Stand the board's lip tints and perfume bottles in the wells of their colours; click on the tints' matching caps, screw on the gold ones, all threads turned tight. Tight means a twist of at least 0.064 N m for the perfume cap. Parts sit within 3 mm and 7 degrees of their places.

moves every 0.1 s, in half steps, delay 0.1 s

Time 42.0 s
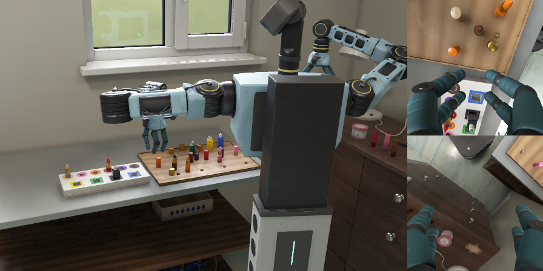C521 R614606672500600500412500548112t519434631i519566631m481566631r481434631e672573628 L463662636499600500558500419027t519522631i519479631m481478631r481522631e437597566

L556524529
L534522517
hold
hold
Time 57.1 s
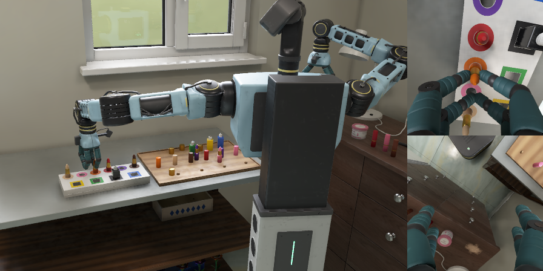C521 R614606672500600500412500548112t519434631i519566631m481566631r481434631e672573628 L400676619500600500555500417008t519512629i519488630m481495627r481506627e439600556

hold
hold
Lt500488495i500520490m500513493r500487493
L501500497t500496499i500507498m500504498r500496498
L501498497t500501500i500499500m500499500r500501500
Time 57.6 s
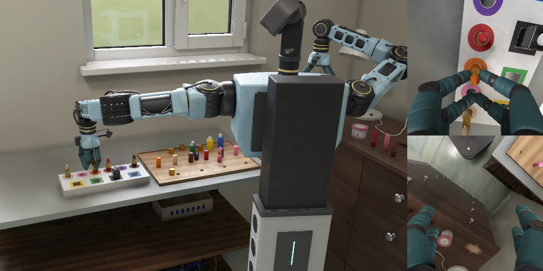C521 R614606672500600500412500548112t519434631i519566631m481566631r481434631e672573628 L400676619500600500555500417008t519512630i519488630m481495627r481506627e439600557

Lt500503500i500497500m500497500r500503500
L501496497t500504500i500496500m500496500r500504500
L502488499
L505456502m500495501r500504501
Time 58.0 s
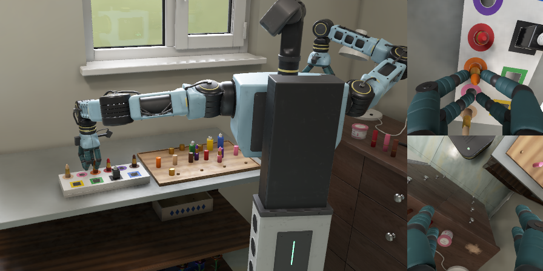C521 R614606672500600500412500548112t519434631i519566631m481566631r481434631e672573628 L400676619500600500555500417016t519516630i519484630m481491628r481509628e439600556

L515426508t500505500i500494500m500489502r500510502
L544418528501504502500t500510501i500490501m500485503r500515503e503506492
L574430549499506503500m500486502r500514502
L598452567497510504500
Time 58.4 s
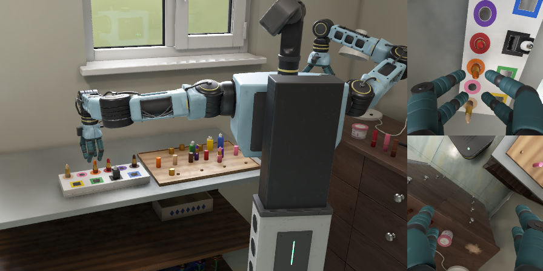C521 R614606672500600500412500548112t519434631i519566631m481566631r481434631e672573628 L403666621500600500555500416030t519523630i519477631m481480630r481520630e439600555

L609472577497512504500i500497500
L615486581497514504500t500501500
L617492580497514504500m500498501r500502501
L619496579497514504500
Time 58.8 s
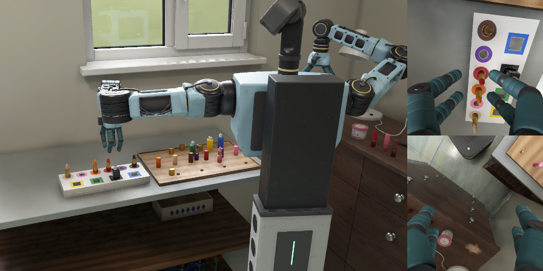C521 R614606672500600500412500548112t519434631i519566631m481566631r481434631e673573628 L420661634497600498549500413038t519527631i519473631m481474630r481526631e438598559

L620498581499516503500
L618498582499516503500
L618498582499518503500
L618498582498518505500
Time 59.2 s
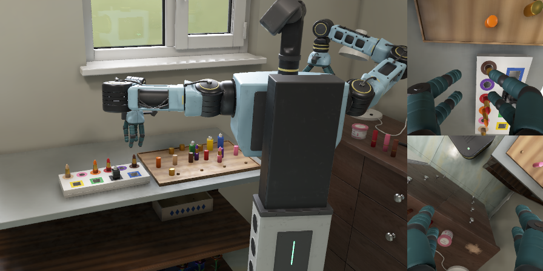C521 R614606672500600500412500548112t519434631i519566631m481566631r481434631e673573628 L438661647494600497541500409038t519527631i519473631m481472631r481528631e437594571

L618498582498518505500e520470614
L618498582498518505500e529472619
L618498582500516504500e539474621
L618496582500516504500e548476617
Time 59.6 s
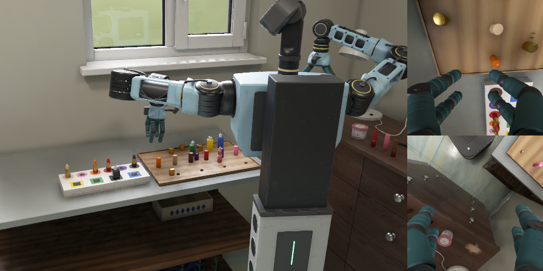C521 R614606672500600500412500548112t519434631i519566631m481566631r481434631e673573627 L457661661490599496532500405038t519527631i519473631m481472631r481528631e439590589

L618498582500516504500e559478616
L618498582500518504500
L617498580500518504500
L617498580500516504500
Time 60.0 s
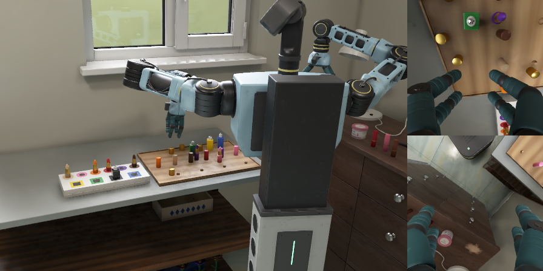C521 R614606672500600500412500548112t519434631i519566631m481566631r481434631e673573627 L478660676486599496522499402038t519527631i519473631m481472631r481528631e451586612

L619500579500514504500
L617506580502514504500
L611512576502512504500e607516582
L597518565502510504500e599518564
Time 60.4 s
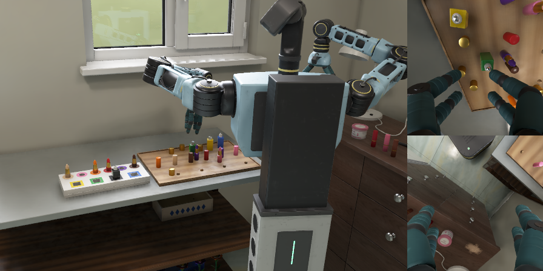C521 R614606672500600500412500548112t519434631i519566631m481566631r481434631e673573627 L494661688484599497516499401038t519527631i519473631m481472631r481528631e462587624

L577524552503508501500e585520551
L551524534
L527522520
L511514508
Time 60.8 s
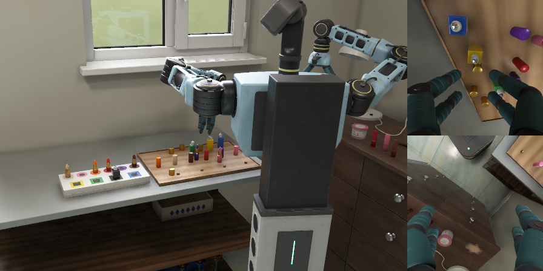C521 R615606672500600500412500548112t519434631i519566631m481566631r481434631e673573627 L507665696483598498511500401038t519527631i519473631m481472631r481528631e478590634

hold
hold
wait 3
L496500497
hold
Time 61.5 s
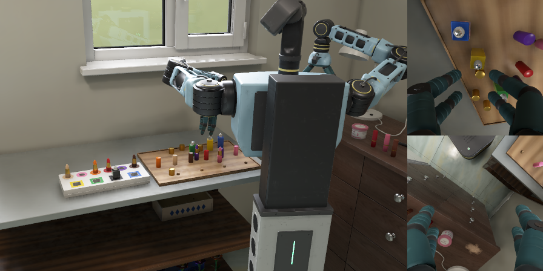C521 R614606672500600500412500548112t519434631i519566631m481566631r481434631e673573627 L507666697483599498511500401038t519527631i519473631m481472631r481528631e479591634

L496500497
hold
hold
L502502495500506500500
L505510491500510500500i500501500m500502499r500498499
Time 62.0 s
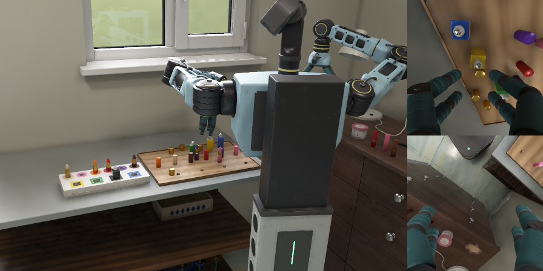C521 R614606672500600500412500548112t519434631i519566631m481566631r481434631e673573627 L507666697483599498511500401038t519527631i519473631m481472631r481528631e478591634

L505536491500510500500t500494499i500509498m500510498r500490498
L502558495t500496500i500504500m500505500r500495500
L500560496t500489500i500511500m500511500r500489500
L499544498i500507501m500507501r500493501
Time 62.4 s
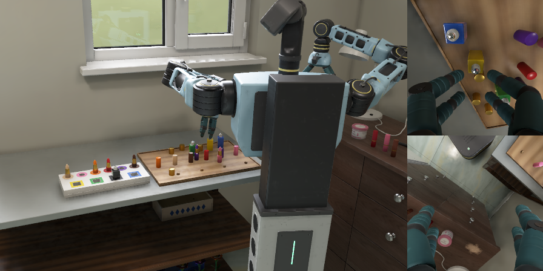C521 R614606672500600500412500548112t519434631i519566631m481566631r481434631e673573627 L507672696483598499506500400029t519523631i519478630m481478631r481522631e479595635

L500524496t500494498i500510497m500510497r500490497
Lt500488494i500521491m500519491r500481491
Lt500481491i500531484m500527485r500473485
L499504498m500521488r500479488
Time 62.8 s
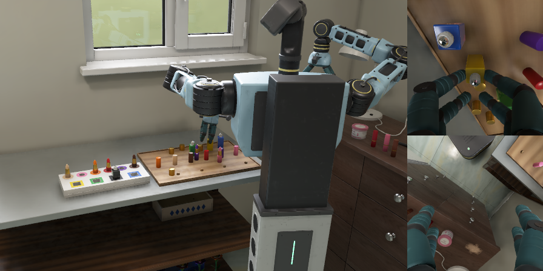C521 R614606672500600500412500548112t519434631i519566631m481566631r481434631e673573627 L507676696483599499506500400021t519519630i519482631m481489628r481511628e479596635

Lt500481492i500531484r500483491
Lm500516491
L499496498
L499466498
L498428496e492462497
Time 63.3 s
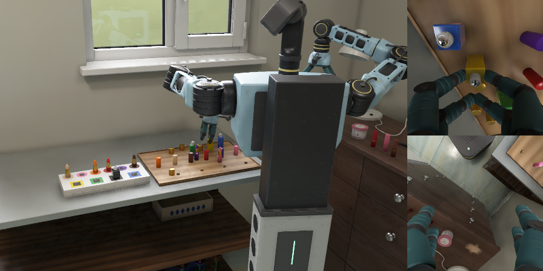C521 R614606672500600500412500548112t519434631i519566631m481566631r481434631e673573627 L507676696483599499506500400020t519518630i519482630m481494626r481505626e479596635

L494392492e483442492
L483378482
L456394459500498500500
L429420438498496501500
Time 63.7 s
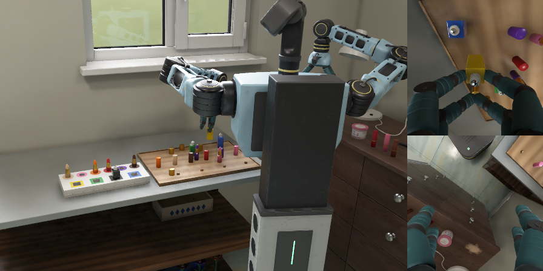C521 R615606672500600500412500548112t519434631i519566631m481566631r481434631e673573627 L506660695483599500506501400020t519518630i519482630m481494626r481505626e476589633

L405450421498492501500
L395472412498492501500
L391486408498490501500e405492410
L392494405498490501500e413496404
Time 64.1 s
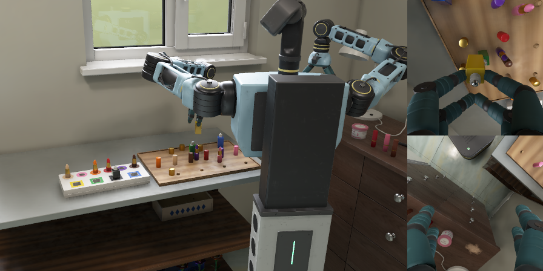C521 R614606672500600499412500548112t519434631i519566631m481566631r481434631e673573627 L490652681483598499510501401020t519518630i519482630m481494626r481505626e458583619

L392496405498490501500e419504397
L393498404498490501500e428510394
L392500405498490501500
L392500405497488499500
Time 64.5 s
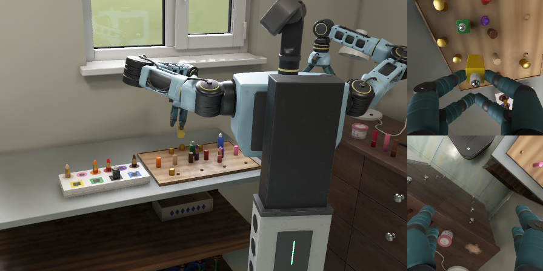C521 R614606672500600499412500548112t519434631i519566631m481566631r481434631e673573627 L474652669483598498515501401020t519518630i519482630m481494626r481505626e448583606

L392500405498488501500
L393500404498488501500
L393500404498488501500
L393500404498488501500
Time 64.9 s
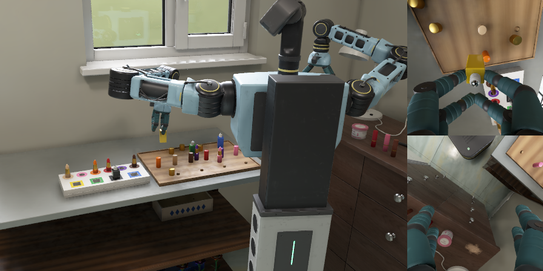C521 R614606672500600499412500548112t519434631i519566631m481566631r481434631e673573627 L457652654483599497521501402020t519518630i519482630m481494626r481505626e439588587

L392500405498488501500
L392500405498488501500
L392500405498488501500
L392500405499488503500e517548404
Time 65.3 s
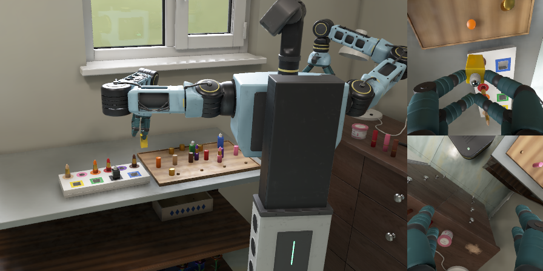C521 R614606672500600499412500548112t519434631i519566631m481566631r481434631e673573627 L440652639484599496527500404020t519518630i519482630m481494626r481505626e437595568

L392498405499488503500
L393500404498488501500
L393500404498488501500
L393500404498490501500
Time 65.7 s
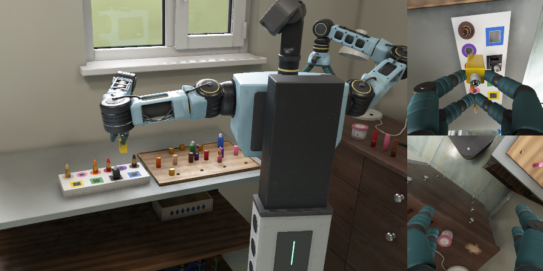C521 R614606672500600500412500548112t519434631i519566631m481566631r481434631e673573628 L420652623484599495534500406020t519518630i519482630m481494626r481505626e441604550

L392500402499490503500
L391500403499490503500e521520459
L391506403499490503500
L394514406498492501500
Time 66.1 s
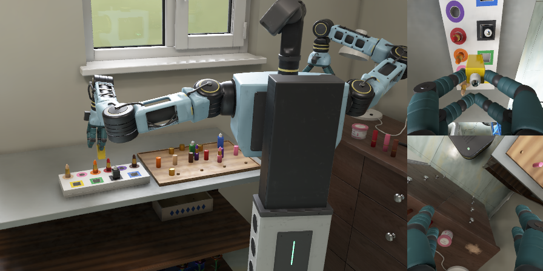C521 R614606672500600500412500548112t519434631i519566631m481566631r481434631e673573628 L403652608484599494539501408020t519518630i519482630m481494626r481505626e444607543

L407536415498492501500
L422554428
L448568451
L471572472e504512498
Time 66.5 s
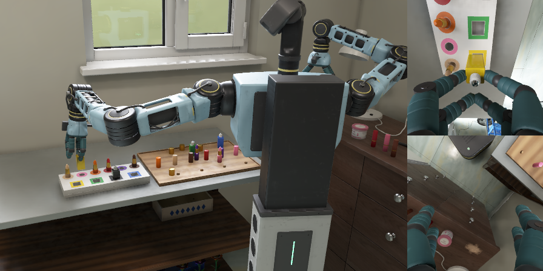C521 R614606672500600500412500548112t519434631i519566631m481566631r481434631e673573628 L390658598485599493542500409020t519518630i519482630m481494626r481505626e445607541

L490560487
L497542495
L500522496
hold
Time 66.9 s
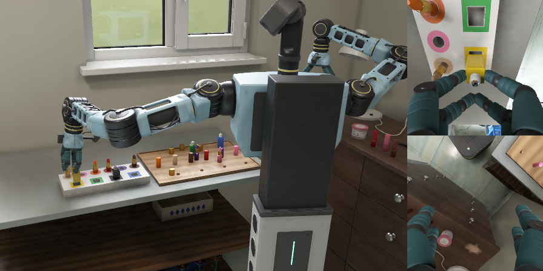C521 R614606672500600500412500548112t519434631i519566631m481566631r481434631e672573628 L388667596485599493542500409020t519518630i519482630m481494626r481505626e446608541

hold
hold
Lt500482493i500531483
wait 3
L504498500
L506498499
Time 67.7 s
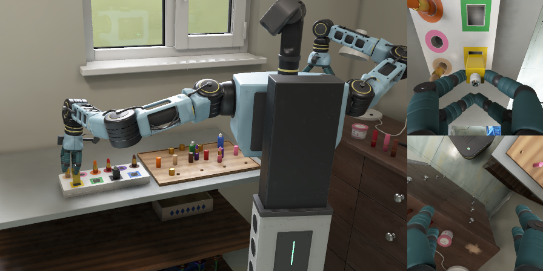C521 R614606672500600500412500548112t519434631i519566631m481566631r481434631e672573628 L388668595484599493542500409020t519518630i519482630m481494626r481505626e446609541

hold
hold
hold
hold
L502502499
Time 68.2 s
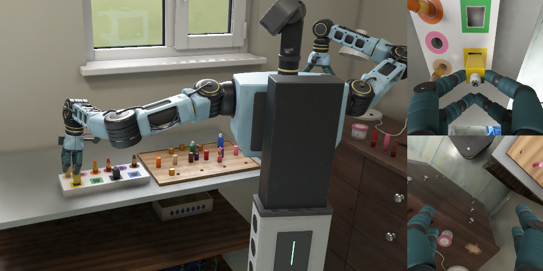C521 R614606672500600500412500548112t519434631i519566631m481566631r481434631e672573628 L388668595484599493542500409020t519518630i519482630m481494626r481505626e446609541

L502506499500498500500
L502510499
L501512497
L501512497
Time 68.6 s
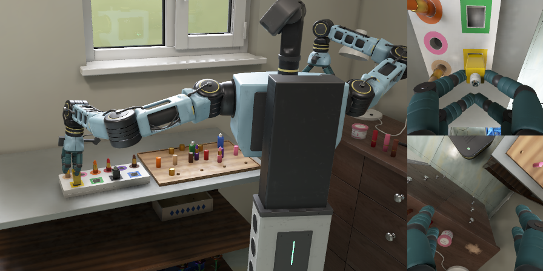C521 R614606672500600500412500548112t519434631i519566631m481566631r481434631e672573628 L388670595485599492543500410020t519518630i519482630m481494626r481505626e446609541

L502512499
L502512499
L502512499
L502512499
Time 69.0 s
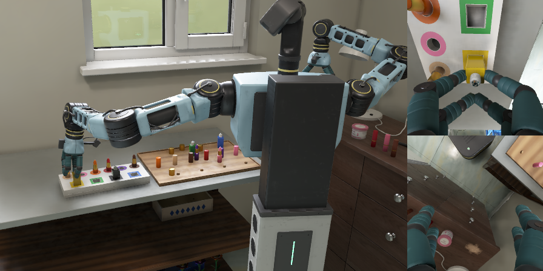C521 R614606672500600500412500548112t519434631i519566631m481566631r481434631e672573628 L388672595485599492543500410020t519518630i519482630m481494626r481505626e446609541

L502512499
L504514498
L503512496
L501508497
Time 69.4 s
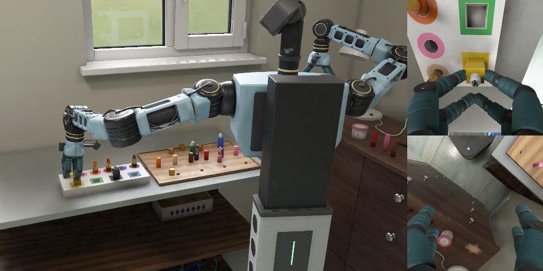C521 R614606672500600500412500548112t519434631i519566631m481566631r481434631e672573628 L388674596485599492543500410020t519518630i519482630m481494626r481505626e446609542

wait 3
L502500499t500486495i500524488m500513493r500488493
Lt500495499i500509497m500504498r500496498
L502498499t500501500i500499500m500499500r500501500
L501496497t500503500i500497500m500497500r500503500
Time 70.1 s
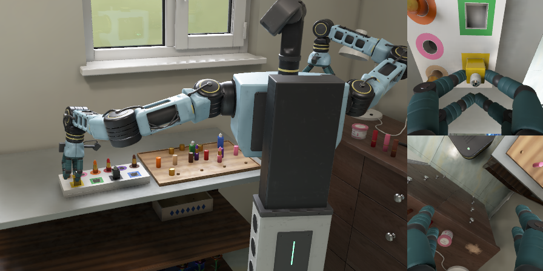C521 R614606672500600500412500548112t519434631i519566631m481566631r481434631e672573628 L388675595485599493543500410022t519519630i519481630m481493627r481506627e446609542

L501494497t500505500i500495500m500495500r500505500
L502486499t500507500i500493500m500488502r500513502
L507456501t500505501i500495501m500486504r500515504
L516426510501498502500i500496501m500486504r500515504e502498495
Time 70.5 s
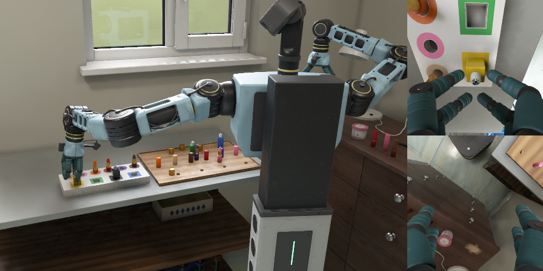C521 R614606672500600500412500548112t519434631i519566631m481566631r481434631e672573628 L388674595485599493543500410033t519525630i519476630m481486628r481514628e446609542

L543420531500492500500m500490503e501498497
L572432555502486499500t500501500i500498500r500506501e495498509
L596454574501482497500m500496500e491496518
L610472583501478497500m500498500r500502500e486494526
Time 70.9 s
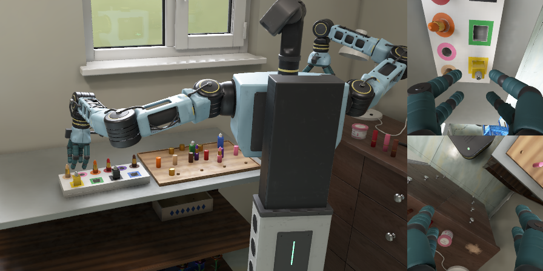C521 R614606672500600500412500548112t519434631i519566631m481566631r481434631e672573628 L395663601485599493547501412038t519527631i519473631m481474631r481526631e446608541

L615486585500474496500e482494537
L618494586502472495500m500499500r500501500
L618496586502472495500
L618498586505470496500
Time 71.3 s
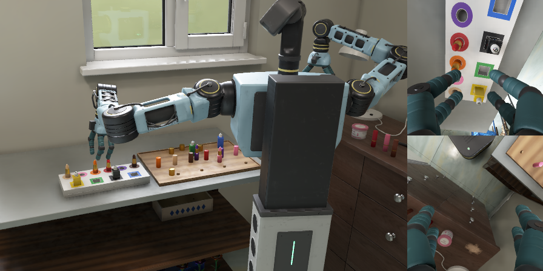C521 R614606672500600500412500548112t519434631i519566631m481566631r481434631e672573628 L415660617488599491560500420039t519528631i519472631m481473631r481527631e442606548

L618498586505468496500
L617500584505468496500
L617500584505466496500
L618500586505466496500
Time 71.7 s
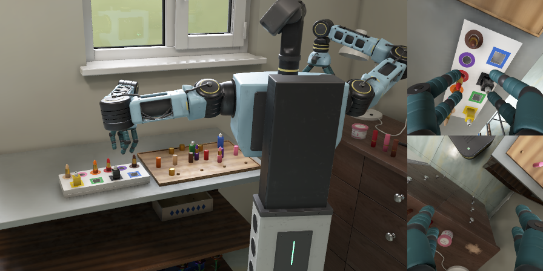C521 R614606672500600500412500548112t519434631i519566631m481566631r481434631e672573628 L431660629490599491571501430039t519528631i519472631m481473631r481527631e439602556

L619500585505464496500
L619500585505464496500
L619500585506464495500
L619500585506464495500
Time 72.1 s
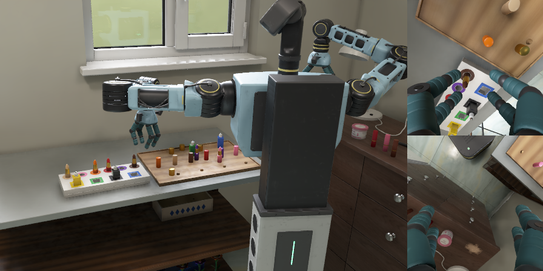C521 R614606672500600500412500548112t519434631i519566631m481566631r481434631e673573628 L450660643493599491584501445039t519528631i519472631m481472631r481527631e437594572

L620500587506464495500
L620500587506464495500
L622500586507466497500
L622500586507466497500e552474615
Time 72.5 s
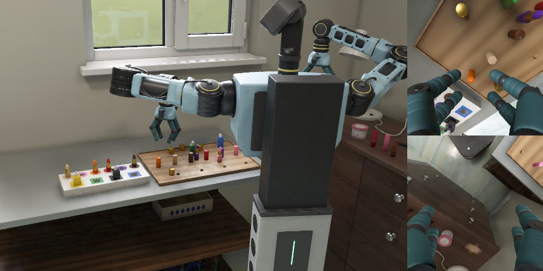C521 R614606672500600500412500548112t519434631i519566631m481566631r481434631e673573627 L471661659497600493594501465039t519528631i519472631m481472631r481527631e442587595

L620500587507466497500e563476616
L621500589505466497500
L619500590505468497500
L621500589506470499500
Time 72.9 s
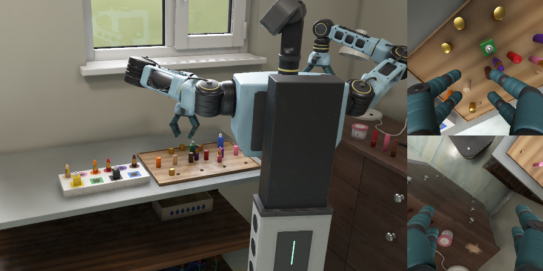C521 R614606672500600500412500548112t519434631i519566631m481566631r481434631e673573627 L489661674499600495598500482039t519528631i519472631m481472631r481527631e452584613

L621502589508470498500
L621502589508472498500e604508590
L618506588506474499500e611514581
L613512586506476499500e620522576
